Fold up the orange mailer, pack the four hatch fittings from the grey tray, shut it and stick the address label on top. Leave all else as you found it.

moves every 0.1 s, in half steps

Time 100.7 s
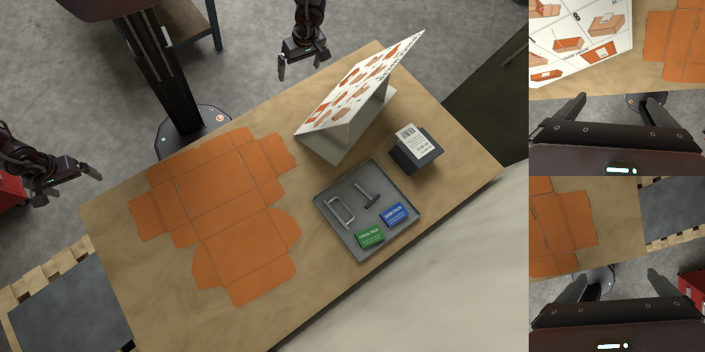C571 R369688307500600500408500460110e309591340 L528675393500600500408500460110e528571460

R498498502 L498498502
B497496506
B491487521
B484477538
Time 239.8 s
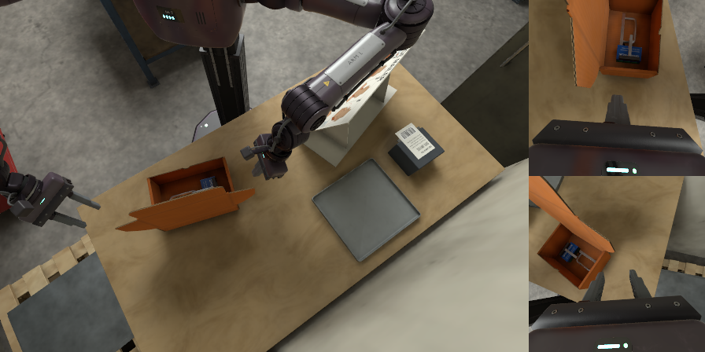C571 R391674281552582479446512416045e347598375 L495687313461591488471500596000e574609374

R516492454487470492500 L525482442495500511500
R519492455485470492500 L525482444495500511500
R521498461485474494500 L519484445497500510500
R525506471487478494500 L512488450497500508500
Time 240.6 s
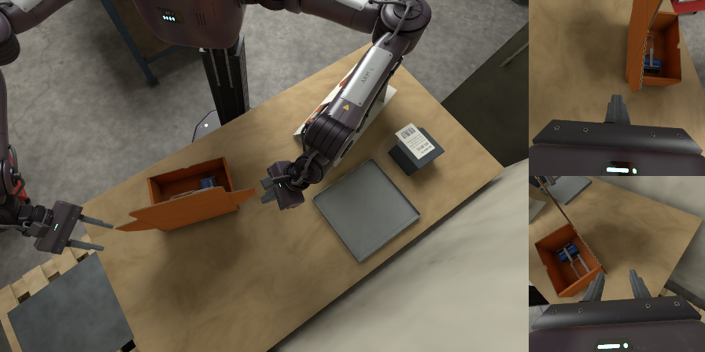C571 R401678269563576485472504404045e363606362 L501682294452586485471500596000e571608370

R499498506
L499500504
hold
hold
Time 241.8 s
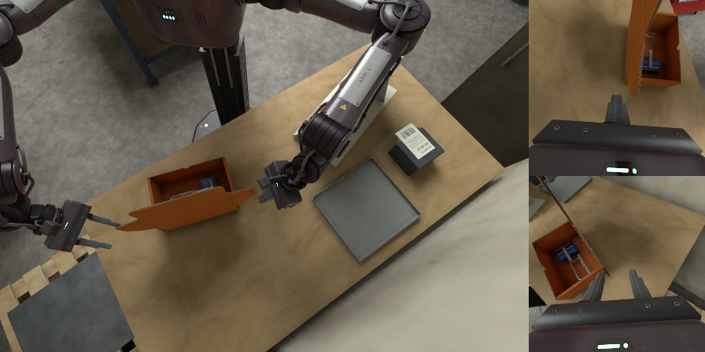C571 R405682271563576485473504404045e363607362 L499683294452587485471500596000e570608369

R537542520500498500484 L486498502
R528530527 L482498502
R514514534498500498466 L480498502
R503504538 L480498502
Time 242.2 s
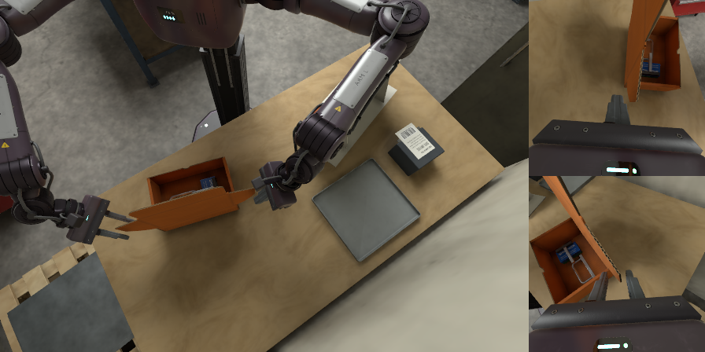C571 R410689276564576485473503404025e359610364 L495683294452587485470500595000e569608367

R499498538500500500468 L478496505
R498498534e483490512 L482498502
R499500526 L486500502500498500500
R500500514 L490500499
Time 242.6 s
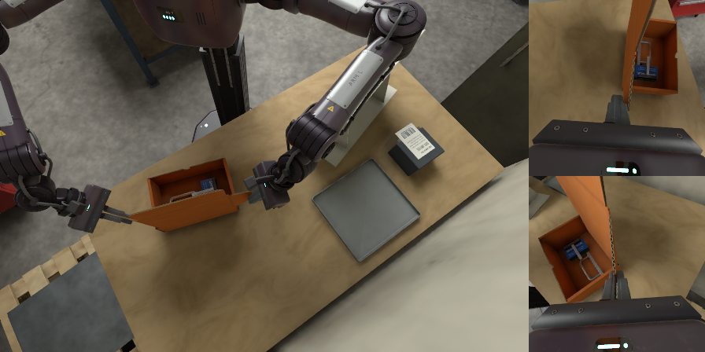C571 R410688282564575485473503404002e353608368 L492683294452587485470500595000e568608366

R501500510500500500500 L490498503
R500504512494504497500 L491498511
R500508518485510494500 L491496521
R499514524479514491500 L488496532
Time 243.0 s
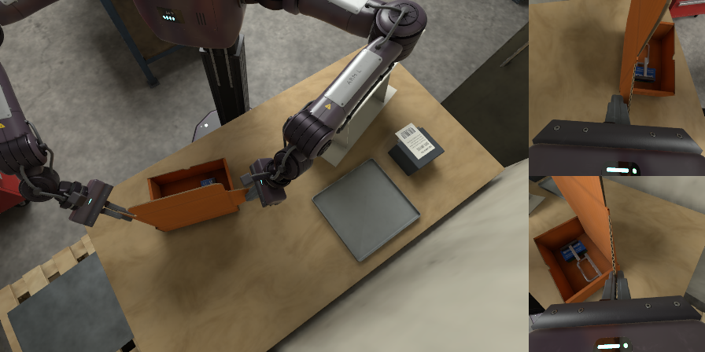C571 R410689284565572475468495405002e347609372 L490682297452587485469500595000e568608366

R500516528474518489500 L486498536
R500518528474518487500 L486500536
R499518526474518487500 L488502536
R501514522482522488500 L492508533
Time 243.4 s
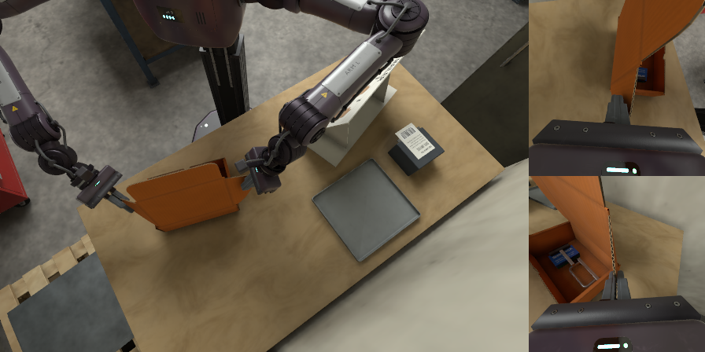C571 R409692290565558452454480414002e335616386 L487683304452587484469500595000e570609369

R504510518490524487500 L494514535e507498509
R506506513497526488500 L494516535
R508504513501528490500e494510513 L494516533
R507502511503530492500 L489514528
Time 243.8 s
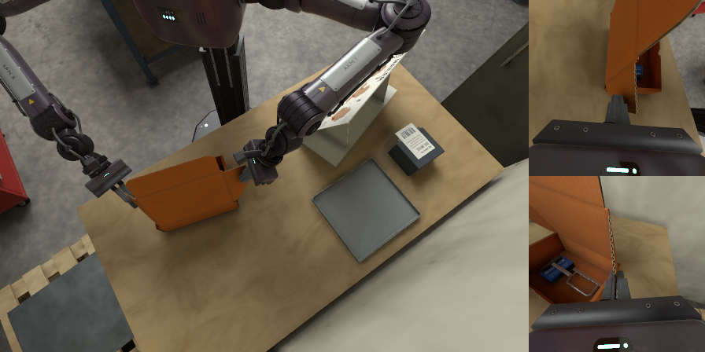C571 R411693293559551438436483425002e332621392 L485686310452586484469501595000e572609372

R507502511503530492500 L487514524
R507502509503530492500 L483514522
R507500509503530492500 L478512521
R509500509503530492500 L474508519
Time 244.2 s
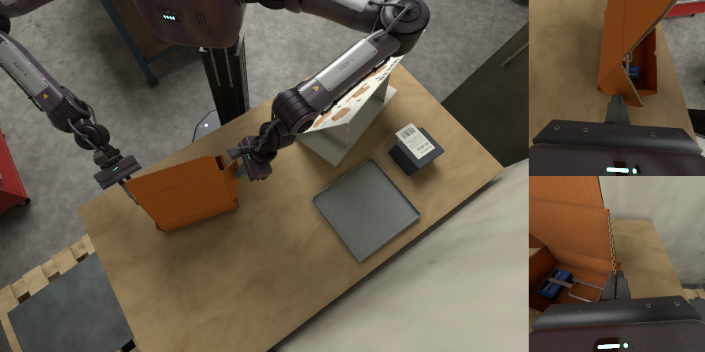C571 R413693295547549427420490441002e331624394 L481688314452586484469500595000e572610371

R509500507503530492500 L470506516
R511500507503530492500 L469504512
R513500508503530492500 L467504512
R517500508501528494500e515510476 L467504510
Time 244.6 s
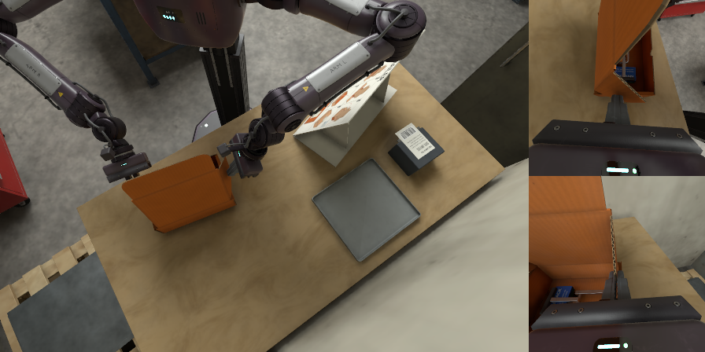C571 R415694297532549419407498462002e332628393 L475689316453587484469500595000e569610367

R517500508501526494500e517514476 L467502508
R515500506501522496500e516516480 L472500505
R511500507501516496500e514512482 L476498505
R509500505500508498500 L486496502
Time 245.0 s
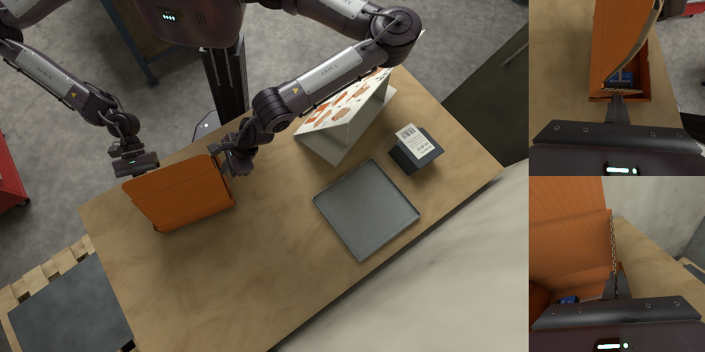C571 R417694297521549415403504478002e335630389 L470689317453587485469500595000e566610363

L494496501
hold
hold
L491498505500496500500
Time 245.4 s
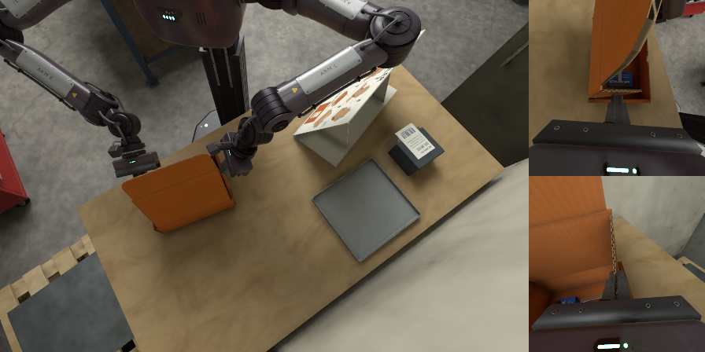C571 R417694297521549415403505478002e335630389 L470689317453587485469500595000e566610363

R502502504 L485500510500490500500
R503506506492498501500 L483502512498490500500
R501510508486498498500 L484506516498492502500
R501516510481498494500 L486514518
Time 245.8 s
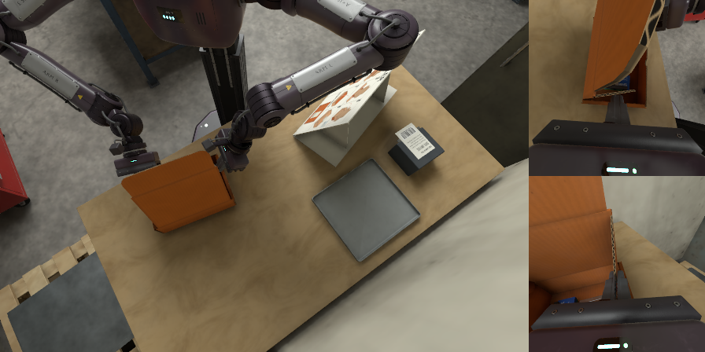C571 R417695298522543413403505478002e336632389 L467690319454587481463500593000e565611362

R501520512477500493500 L490518517500498500500
R501524512475500493500 L494520515
R499524510477498493500 L494522513
R501522508481498496500 L495518511
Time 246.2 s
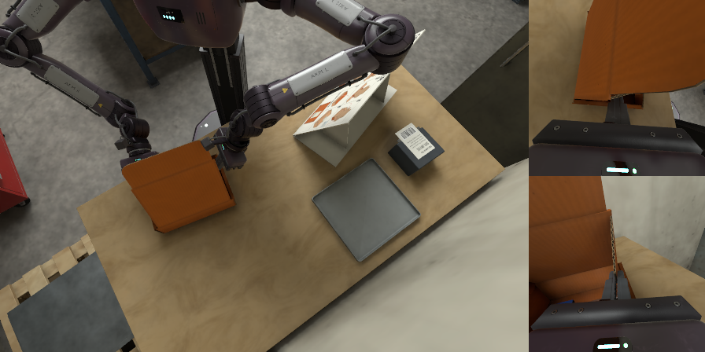C571 R416699300525521405403509476002e339642389 L465695323454587481462500592000e564613361

R503518508486500498500 L499514508
R503512506494500501500 L511508507
Re505498491 L523502507e514494516
L533494510
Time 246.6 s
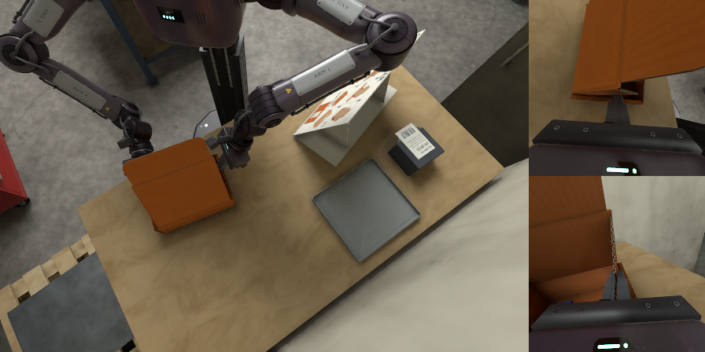C571 R416700300525515404403510476002e342645388 L468696324454587481462500592000e566613363

L540486511501500496519
L537466507504500487500
L528442499508500481540
L519422494511500474500
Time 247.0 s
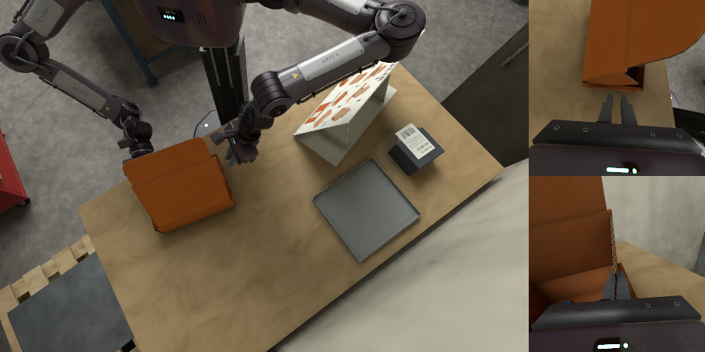C571 R416700300525515404403510476002e342645388 L476687325463592485462500593021e568609366

L515414490513500472540
L504418487515502472532e437436449
L494428485519502471534e423426445
L482438482521502473500e405418449
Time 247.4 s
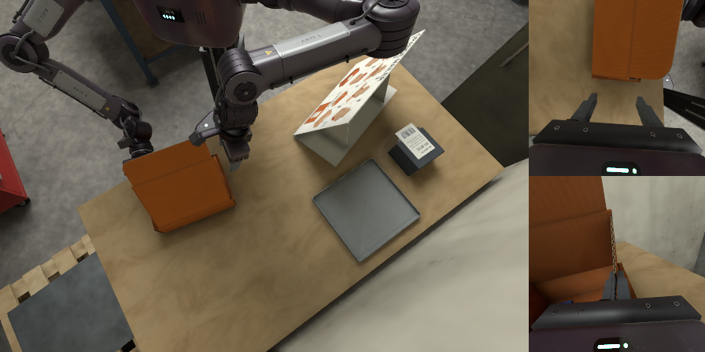C571 R416700300525515404403510476002e342645388 L476670322483598497463496593076e557596356

L471448481521502475513e394416459
L457462477518500480500e387424468
L442476475512500486500e384438476
L430490470507500493500e387452484
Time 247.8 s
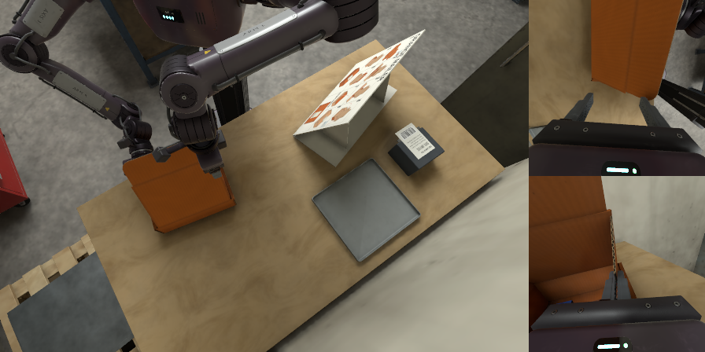C571 R416700300525515404403510476002e342645388 L465663316496599509463490592084e533579349

L422502469502500498500e396472487
L430506474e416494486
L447506480e438506488
L472504489
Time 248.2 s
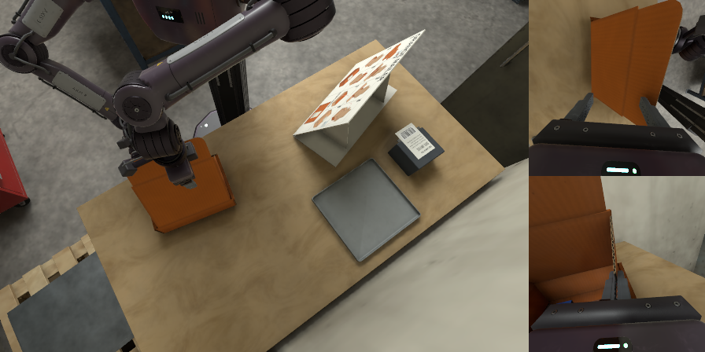C571 R416700300525515404403510476002e342645388 L450664310497599510462489592084e514576346

hold
hold
hold
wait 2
L504498501
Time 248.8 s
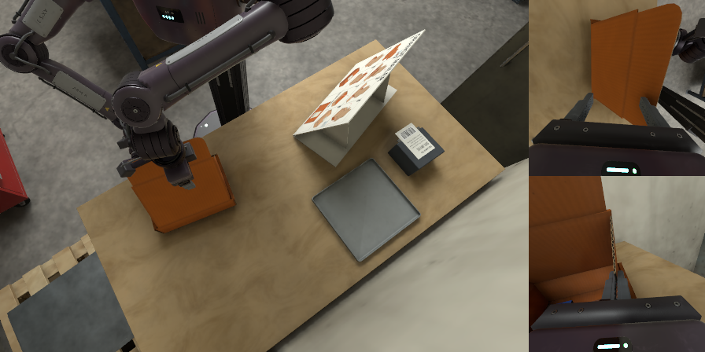C571 R416700300525515404403510476002e342645388 L450664310496599510462490592084e513576346

L506498503
hold
hold
hold
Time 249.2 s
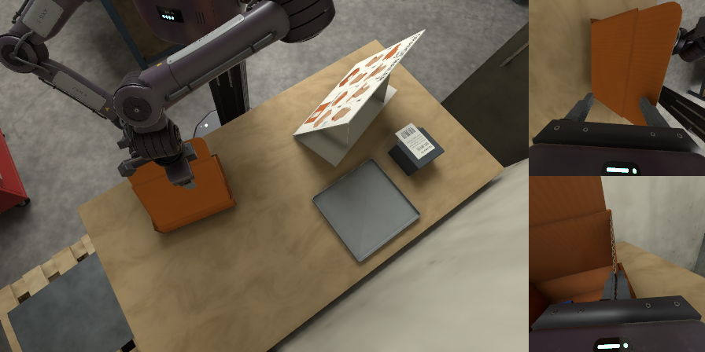C571 R416700300525515404403510476002e342645388 L451664310496599510462490592084e514576346

L500508512
L497518523
L495528527
L496538529
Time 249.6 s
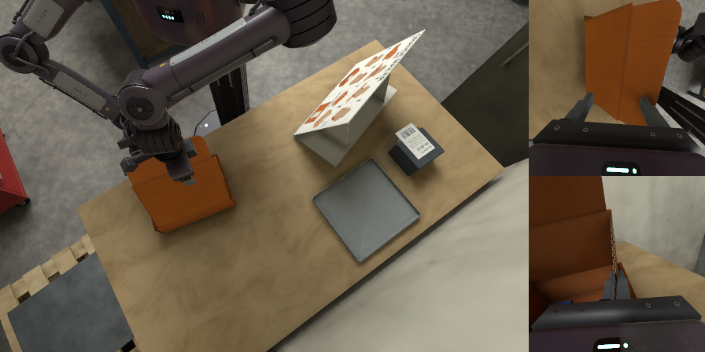C571 R416701300525515404403510476003e342645388 L449669314496599510462489592084e515578345

R504502503502500504500 L495546527502502500500
L497552523504502501500
L498554516504500501500
L501550510504500501500
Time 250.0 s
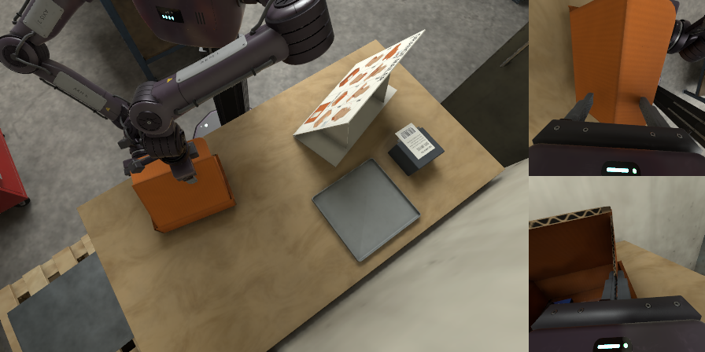C571 R416702301526515404403510476002e342646388 L448679318494599514463485592084e515584343

L504546501496500499500
L507542495489500495500e483512494
L509538489491502495500
R504496500500500502520 L512532482496500499500
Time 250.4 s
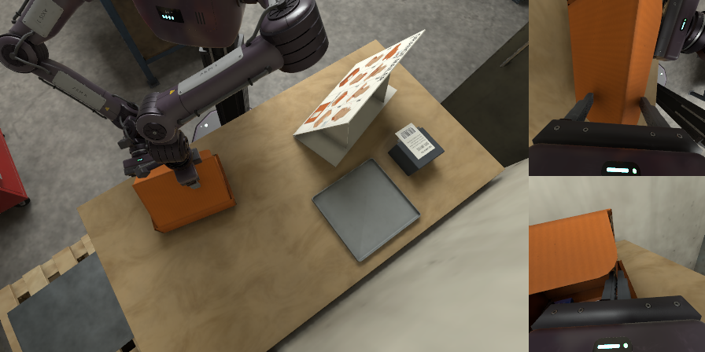C571 R416701301526516405403509476002e342645388 L449686316496599510463489592084e514587341

L512526482502500502500
L510518485504500503500
R502496502 L509510491502500502500
R501498506498500502500
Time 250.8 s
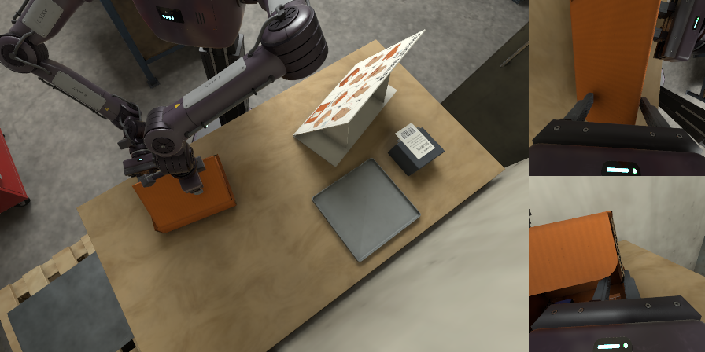C571 R416701300526516405403509476023e342645388 L450690313494599513463486592084e514590340

R490496519499496504500
R480492535499492506500
R467490544499488506500
R457486542497486506500e459474556
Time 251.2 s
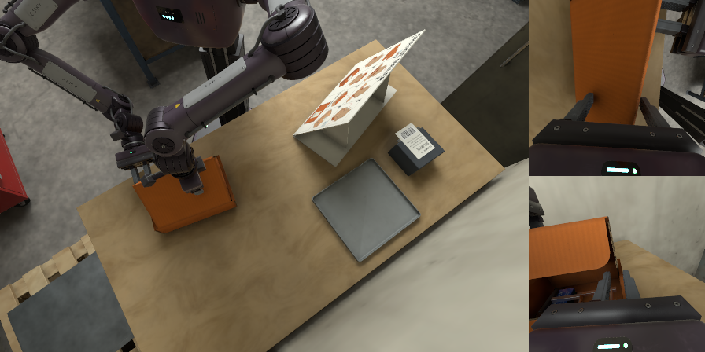C571 R412700307530516406405505470022e337641393 L450690313494599513463486592084e514590340

R440486520497490504500
R427486497499496504500 L502502502498500498500
R419482482504498501500 L500510504491500495500
R417480480510502501500 L499518508481500492500
